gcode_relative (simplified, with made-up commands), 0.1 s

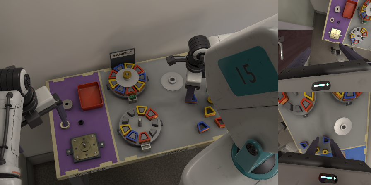R 441 -187 69, 0 1 -100, 73 -69 0, 49. L 480 339 284, 0 0 -100, 0 -100 0, 128. Camera -10 344 1140, 44 -30 -85, -57 -82 -1

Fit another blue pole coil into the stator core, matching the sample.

T1 G91 G1 X-0.5 Y-4.9 Z-6.3 A-0.1 B-0.1 C1.0 S49.1
